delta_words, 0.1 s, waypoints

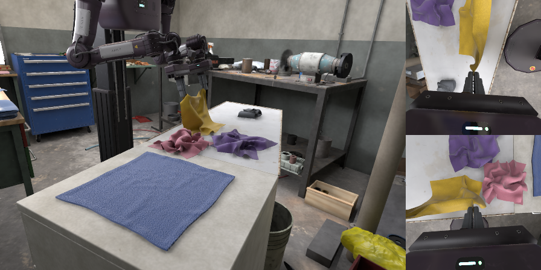R -73 199 1036, 26 96 -13, -45 0 -90, 3. L 16 197 1214, 26 96 -13, -89 29 36, 2. Base. Camera 1160, 1 34 94, 100 -4 0

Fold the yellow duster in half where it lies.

R right 5 up 26 away 2 tipaway 0 open 1 L right 7 up 25 away 4 tipnear 2 cw 1 tipright 4 open 1 B500499500
